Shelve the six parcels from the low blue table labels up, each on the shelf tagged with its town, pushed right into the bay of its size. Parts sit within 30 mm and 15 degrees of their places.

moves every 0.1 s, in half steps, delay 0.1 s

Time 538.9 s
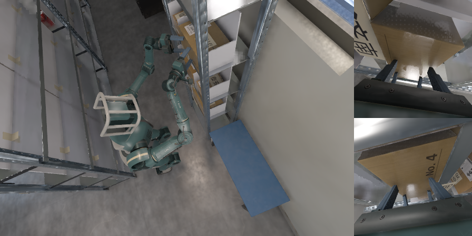C566 R485685414552499586502600500081e470738315 L478687432597501477501400501080e396755456

R468488473500504500500 L456488496500496500500
R456486461500506500500e502482486 L442488494500494500500
R451486456500506500500e501478484 L436486494500492500500
R453486460500506500500 L438486494500494500500
R464490470500506500500 L454490495500496500500
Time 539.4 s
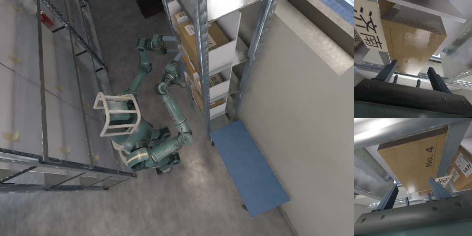C566 R476682406555499583502600500081e470735313 L466684431598500482500400501080e391753459

R478492481 L471494498500496500500
R491496491 L487498500
R498500496
hold
hold
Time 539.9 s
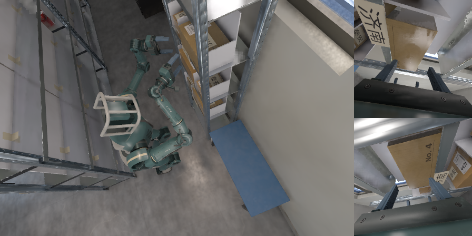C566 R471681401558499582502600500081e470733312 L458682431599500485500400501080e388752460

hold
hold
hold
hold
hold
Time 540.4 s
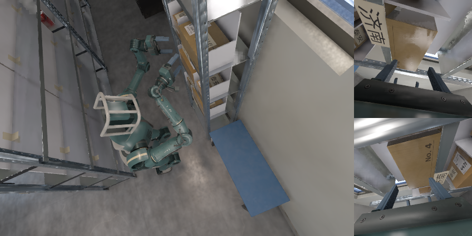C566 R471681401557499582502600500081e470733312 L459682431599500485500400501080e388752460

hold
hold
hold
hold
hold
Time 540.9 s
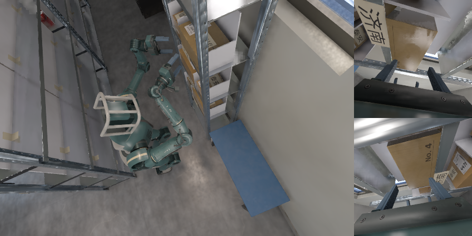C566 R471681401557499582502600500081e470733312 L459682431599500485500400501080e388752460

done
